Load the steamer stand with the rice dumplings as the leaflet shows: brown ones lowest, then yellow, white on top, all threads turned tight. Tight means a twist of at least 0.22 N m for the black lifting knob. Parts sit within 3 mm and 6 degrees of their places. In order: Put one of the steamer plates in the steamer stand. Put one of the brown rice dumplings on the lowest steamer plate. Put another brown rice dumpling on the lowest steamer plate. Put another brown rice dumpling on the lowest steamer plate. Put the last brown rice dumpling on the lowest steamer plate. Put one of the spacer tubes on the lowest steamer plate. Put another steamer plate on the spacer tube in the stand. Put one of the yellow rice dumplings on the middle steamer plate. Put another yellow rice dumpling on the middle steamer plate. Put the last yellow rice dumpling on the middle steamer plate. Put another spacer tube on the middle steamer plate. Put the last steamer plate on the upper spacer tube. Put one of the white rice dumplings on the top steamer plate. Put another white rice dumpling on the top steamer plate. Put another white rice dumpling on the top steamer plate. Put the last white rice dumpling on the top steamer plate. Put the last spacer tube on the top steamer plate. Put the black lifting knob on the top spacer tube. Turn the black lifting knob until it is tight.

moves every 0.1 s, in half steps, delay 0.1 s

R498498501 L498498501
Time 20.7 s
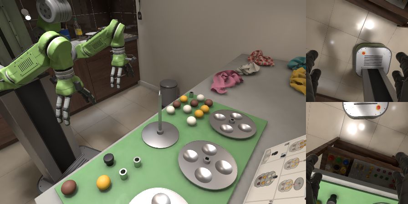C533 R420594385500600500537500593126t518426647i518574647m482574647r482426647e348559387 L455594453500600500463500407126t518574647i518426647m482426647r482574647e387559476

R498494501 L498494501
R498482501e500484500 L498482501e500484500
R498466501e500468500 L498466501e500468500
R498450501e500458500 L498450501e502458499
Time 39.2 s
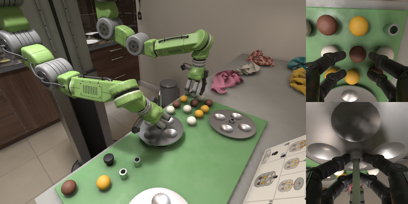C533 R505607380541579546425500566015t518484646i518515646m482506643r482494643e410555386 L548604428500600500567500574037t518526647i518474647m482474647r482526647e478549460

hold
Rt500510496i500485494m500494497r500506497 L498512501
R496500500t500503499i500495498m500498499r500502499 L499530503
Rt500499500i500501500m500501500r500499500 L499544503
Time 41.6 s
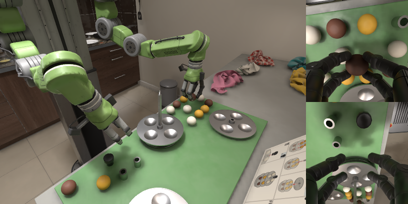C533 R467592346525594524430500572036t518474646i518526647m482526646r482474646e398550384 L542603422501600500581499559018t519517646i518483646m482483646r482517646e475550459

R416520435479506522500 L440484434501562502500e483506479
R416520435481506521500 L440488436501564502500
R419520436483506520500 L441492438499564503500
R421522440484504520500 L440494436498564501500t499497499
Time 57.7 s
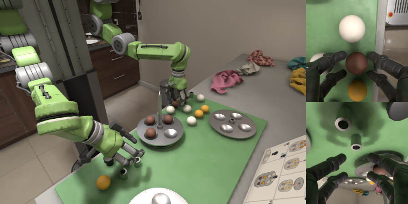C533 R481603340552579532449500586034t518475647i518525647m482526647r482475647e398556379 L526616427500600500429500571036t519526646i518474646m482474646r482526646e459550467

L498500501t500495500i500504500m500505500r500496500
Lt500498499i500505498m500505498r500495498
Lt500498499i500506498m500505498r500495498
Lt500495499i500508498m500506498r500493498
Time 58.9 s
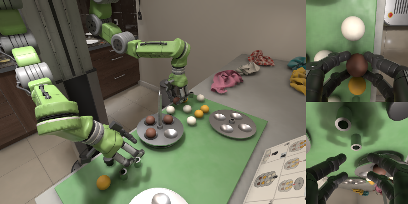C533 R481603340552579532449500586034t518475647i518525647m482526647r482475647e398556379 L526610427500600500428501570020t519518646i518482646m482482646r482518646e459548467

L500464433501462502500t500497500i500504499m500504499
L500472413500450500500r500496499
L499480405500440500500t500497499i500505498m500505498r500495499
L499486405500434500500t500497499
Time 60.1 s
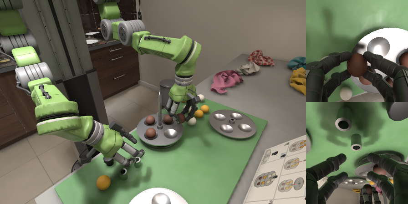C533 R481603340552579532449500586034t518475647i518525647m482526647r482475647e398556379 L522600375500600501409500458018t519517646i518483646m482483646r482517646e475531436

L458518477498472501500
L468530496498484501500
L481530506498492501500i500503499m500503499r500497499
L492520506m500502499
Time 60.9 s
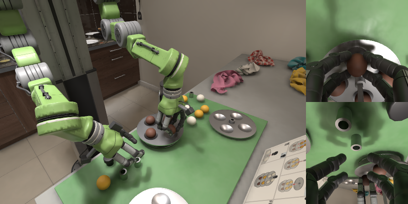C533 R481603340552579532449500586034t518475647i518525647m482526647r482475647e398556379 L513606369500600500421500438018t519517646i518483646m482482646r482517646e472532433

R499500503e502486499 L499500503e503490497
R504510505e504490498 L498508505e501498497
R510524509e504494498 L499516507e500512500
R514538512r500499500e504500500 L499518507e499522503
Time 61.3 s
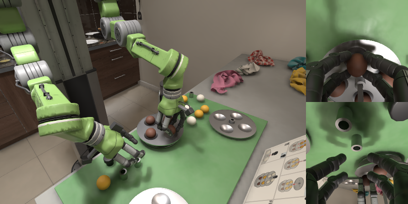C533 R481605340552579532448500586034t518475647i518525647m482526647r482475647e398554379 L513608369499600500421500438018t519517646i518483646m482482646r482517646e472531433

R515538511e506496498 L499510503i500502500m500502500r500498500e500514500
R511534511 L498506501t500499500i500501500m500501500r500499500
R508526508t500503500i500497500m500497500r500503500 L498504501t500501500i500499500m500499500r500501500
R504514505t500509500i500491500m500491500r500509500 Lt500502500m500499500
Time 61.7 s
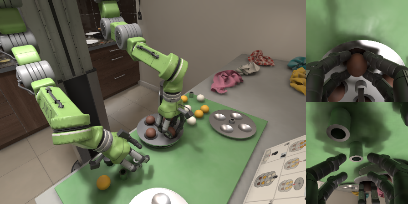C533 R484613342552579532448499586034t518475647i518525647m482526647r482474647e399554379 L513610369500600500421500438019t519518646i518482646m482482646r482518646e471535433

Rt500511500i500488500m500488500r500512500 Lt500502500i500498500m500498500r500502500
R499500503t500503499i500495499m500495499r500505499 Lt500503500i500497500m500497500r500503500
Rt500504498i500493497m500493497r500506497 Lt500506500i500493500m500493500r500507500
Rt500505498i500493497m500496498r500504498
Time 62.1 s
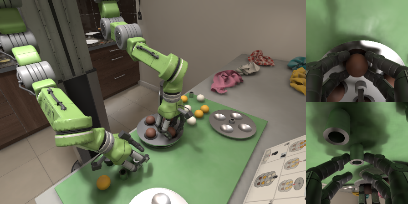C533 R485614342552579532448500586020t518482647i518518647m482516646r482484646e400555379 L513610369500600500421500438025t519521646i518480646m482479646r482520646e471535433

Rt500507499i500492498m500495499r500505499 L499496503t500504500i500495500r500505500
L499490503i500496500
Rt500506498 L501480502i500498500
L503464501
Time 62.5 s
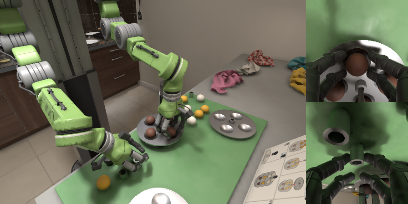C533 R485614342552579532449500586018t518483647i518517647m482511645r482489645e400555379 L513609369500600500421500438036t519526646i518474646m482474646r482526646e471534433

R499498503e503498497 L506452504e504492498
R499490503e503496497 L519454514e509500505
R499480503 L532464530
R500460500 L547478550500498500500
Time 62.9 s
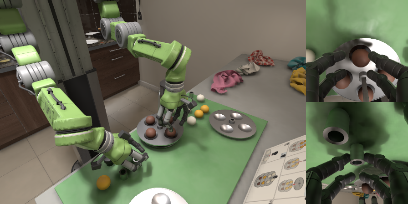C533 R485613342552579532449500586018t518483647i518518647m482511645r482489644e400554379 L516600371500600500421500438037t519526646i518473646m482474646r482526646e472533434

R499444503 L554492571
R499422503 L549500590
R500408504 L537502599502498499500
R500396506500504500500 L526504604
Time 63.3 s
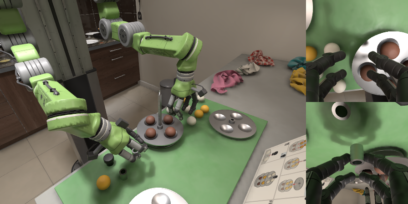C533 R485600342553579531449500586018t518483647i518518647m482511645r482489644e399552380 L526599386500600500422499438037t519526646i518473646m482474646r482526646e474534442

R502392510500510500500 L521504606500498500500
R509394520502518499500 L519504607500496500500e484522555
R517400534502524499500 L518502605
R527412554500530500500 L516504606502498499500
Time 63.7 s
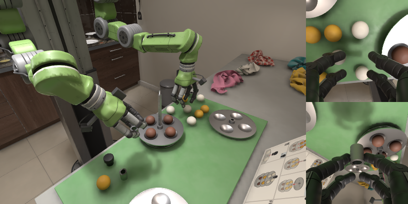C533 R486578345556579526458500591018t518483647i518518647m482511645r482489644e398546382 L531600408500600499423499436037t519526646i518473646m482474646r482526646e471538455

R535424568500534500500 L516506606502498499500
R542442580502536499500 L515506602
R545454587502536499500 L513506592503498501500
R545464587502532499500 L510510576
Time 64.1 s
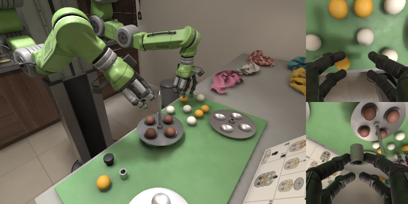C533 R495564359560579511482500598018t518483647i518518647m482511645r482489644e396543390 L535601430500600499424499435037t519526646i518473646m482474646r482526646e466540464

R542470580502528499500 L508512555
R537476567499522498500 L504514531
R529482553499514498500 L500514511
R517494534502508499500
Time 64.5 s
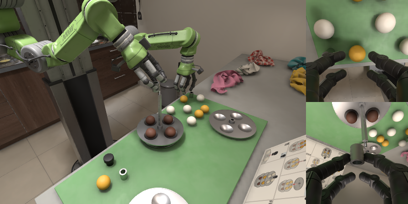C533 R504558375561579499501501600018t518483647i518518647m482511645r482489644e398542396 L537604440499600500424499435037t519526646i518473646m482474646r482526646e465541468

R506502519
R499504509 L496498500
hold
hold
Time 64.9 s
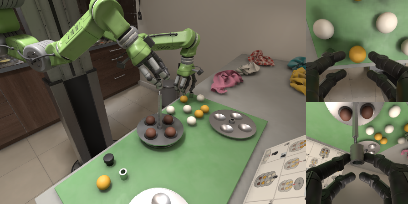C533 R506559378561579498503500600018t518483647i518518647m482511645r482489644e399542397 L537604440499600500424500435037t519526646i518473646m482474646r482526646e465542468

hold
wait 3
R495500498
hold
R497498499
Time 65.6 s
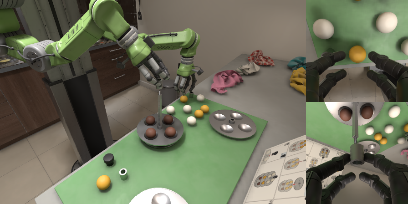C533 R506559378561579498503499600018t518483647i518518647m482511645r482489644e399542397 L537604440499600500424500434037t519526646i518473646m482474646r482526646e465542468

hold
hold
R496502502
R496506502
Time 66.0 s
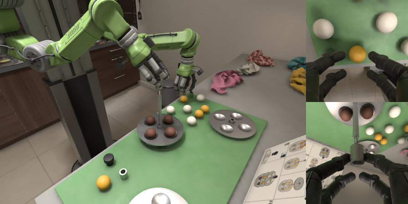C533 R506559378561579498503499600018t518483647i518518647m482511645r482489644e399542397 L537604440499600500424500434037t519526646i518473646m482474646r482526646e465542468

R496510500
R497512499
R498516501
R498520501 L497498499
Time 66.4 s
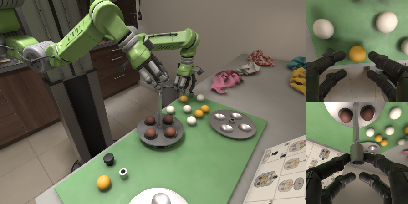C533 R506561378561579498503499600018t518483647i518518647m482511645r482489644e399543397 L537604440499600500424500434037t519526646i518473646m482474646r482526646e465542468

R496524502
R496526500
R496534500
R497548499
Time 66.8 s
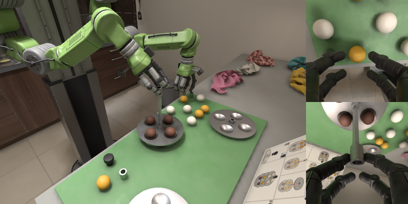C533 R505567378561579498503500600018t518483647i518518647m482511645r482489644e397545398 L537604440499600500424500435037t519526646i518473646m482474646r482526646e465542468

R498570501
R496588502
R496598502
R494596500
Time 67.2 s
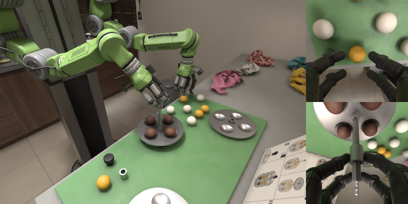C533 R506583378561579499503499600018t518483647i518517647m482511645r482489644e395550398 L537604439499600500424500434037t519526646i518473646m482474646r482526646e465542468

R494580500
R496560502
R496542502
R496528502t500504499i500494498
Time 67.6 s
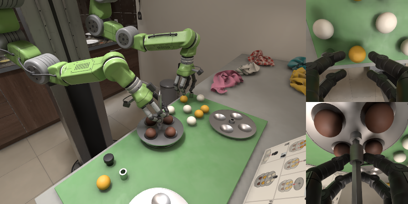C533 R506598378561579499503499600018t518483647i518517647m482511645r482489644e393554399 L537604440499600500424500434037t519526646i518473646m482474646r482526646e465542468

R496514500t500502500i500498500
R496506500t500499500i500501500m500501500r500499500
Ri500502500m500502500r500498500
Rt500498499m500503500r500497500
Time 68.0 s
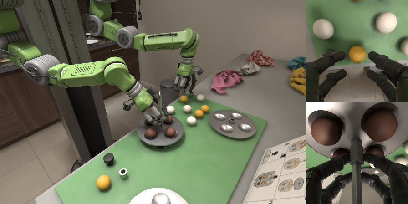C533 R505601378561579498503499600020t518482647i518518647m482511645r482489644e392556399 L537604440499600500424500435037t519526646i518473646m482474646r482526646e465542468

R498498501t500498500i500502500m500503500r500497500
Rt500495500i500505500m500507501r500493501
Rt500494500i500506499m500510501r500490501
Rm500510502r500490502
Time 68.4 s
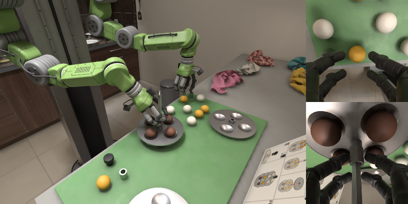C533 R505601378561579498503499600028t518478647i518522647m482516645r482484645e392556399 L537604440499600500424500435037t519526646i518473646m482474646r482526646e465542468

Ri500503500m500507501
Rr500496501
hold
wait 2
R492492501
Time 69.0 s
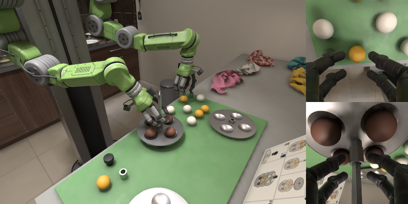C533 R505601378561579498503499600035t518475647i518526647m482525646r482475647e392556399 L537604440499600500424500434037t519526646i518473646m482474646r482526646e465542468

R485482500
R472466501
R461454501
R451442501
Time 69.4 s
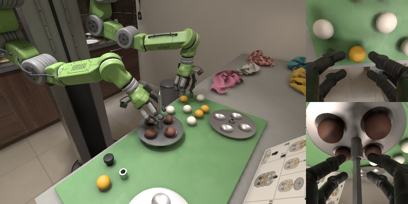C533 R502596378562579498503500600035t518475647i518526647m482525646r482475647e390555400 L537604439499600500424500435037t519526646i518473646m482474646r482526646e465542468

R445436499
R450448489
R459470474
R476504458
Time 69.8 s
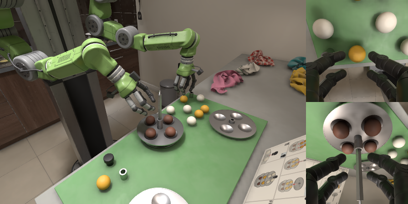C533 R491585377562579498503500600035t518475647i518526647m482525646r482475647e382552402 L537604440499600500424500434037t519526646i518473646m482474646r482526646e465542468

R490530446
R500542428498502501500
R507542413
R508536401
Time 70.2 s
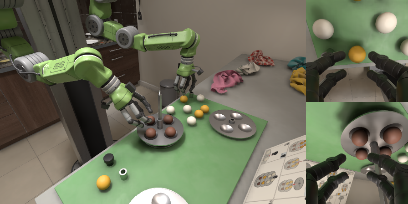C533 R490591363561579498504500600035t518475647i518526647m482525646r482475647e383553400 L537604439499600500424500434037t519526646i518473646m482474646r482526646e465542468

R510526394
R509516392
R511510391
R510508389
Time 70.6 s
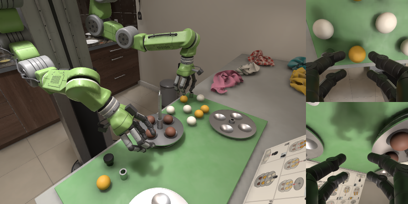C533 R492597341561579498504500600035t518475647i518526647m482525646r482475647e392554392 L537604439500600500424500434037t519526646i518473646m482474646r482526646e465542468

R511506391
R511504391
R511504391
R510504394
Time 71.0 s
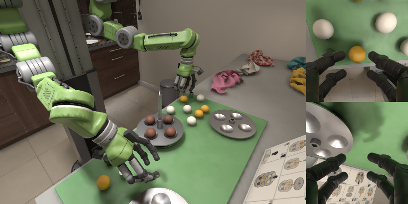C533 R495599318562579498504499600035t518475647i518526647m482525646r482475647e402551377 L537604439500600500424500434037t519526646i518473646m482474646r482526646e465542468

R510506400
R508508416
R506510437
R502512462
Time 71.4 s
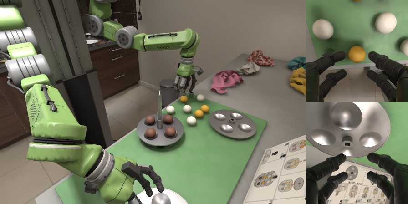C533 R497601298562579498504499600035t518475647i518526647m482525646r482475647e410544362 L537604439500600500424500435037t519526646i518473646m482474646r482526646e465542468

R500512485
R497510499
hold
R499498503500500500500
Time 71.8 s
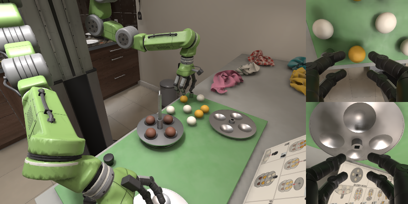C533 R497603295562579498504500600035t518475647i518526647m482525646r482475647e412542357 L537604439500600500424500435037t519526646i518473646m482474646r482526646e465542468

hold
hold
hold
hold
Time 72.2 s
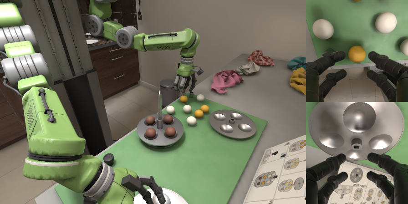C533 R498603295561579498504500600035t518475647i518526647m482525646r482475647e413542357 L537604439499600500424500434037t519526646i518473646m482474646r482526646e465542468

hold
R500498504
hold
R499498503
hold
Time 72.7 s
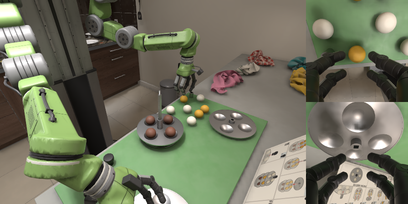C533 R498603295561579498504500600035t518475647i518526647m482525646r482475647e413542357 L537604439499600500424500434037t519526646i518473646m482474646r482526646e465542468

hold
R503510501
R511522500
R515534500
R518540501
R514536503
